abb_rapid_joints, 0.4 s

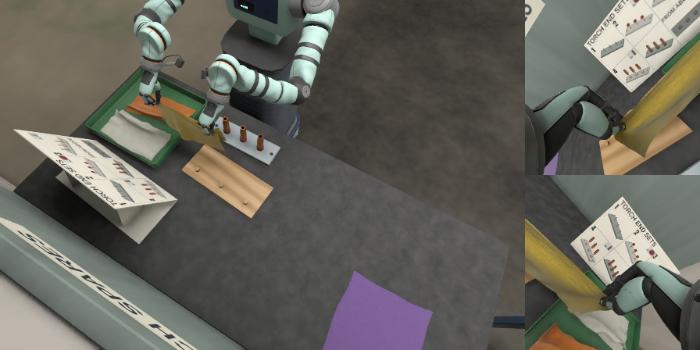R joints 69 30 -34 90 76 -121 90, 592 -101 208, 0 0 -100, 100 -2 0, 0, tips 14 28 104, 18 39 104, 6 39 104. L joints 63 23 -21 90 70 -125 79, 597 114 207, 0 0 -100, -100 3 0, 0, tips 14 -28 104, 18 -40 105, 3 -37 105. Torso joints 278. Base. Camera 999 506 1028, -38 -19 -91, -48 88 2
T_ROB_R: MoveAbsJ [68.7,30.0,-33.7,90.3,75.9,-120.7,90.1], vmax, fine, tool0;
T_ROB_R: g_MoveTo 0.0;
T_ROB_R: Set_thumb [13.6,28.1,103.8];
T_ROB_R: Set_index [17.8,38.8,104.3];
T_ROB_R: Set_middle [6.2,39.1,104.1];
T_ROB_L: MoveAbsJ [63.0,23.3,-21.0,90.3,69.5,-125.1,79.3], vmax, fine, tool0;
T_ROB_L: g_MoveTo 0.0;
T_ROB_L: Set_thumb [14.1,-27.6,104.3];
T_ROB_L: Set_index [18.2,-39.6,104.7];
T_ROB_L: Set_middle [2.9,-37.1,105.0];
Set_torso [278.2];
Set_base [0.0,0.0,0.0];

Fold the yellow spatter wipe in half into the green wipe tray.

T_ROB_R: MoveAbsJ [68.7,29.9,-33.7,90.4,76.0,-120.9,90.3], vmax, fine, tool0;
T_ROB_R: Set_thumb [15.7,53.7,92.7];
T_ROB_R: Set_index [14.8,21.9,95.1];
T_ROB_R: Set_middle [3.9,32.0,100.1];
T_ROB_L: MoveAbsJ [62.8,23.5,-20.9,90.5,69.7,-125.2,79.3], vmax, fine, tool0;
T_ROB_L: Set_thumb [16.0,-54.5,92.2];
T_ROB_L: Set_index [14.6,-21.4,94.5];
T_ROB_L: Set_middle [4.9,-28.6,100.3];
Set_base [4.7,-96.5,0.1];
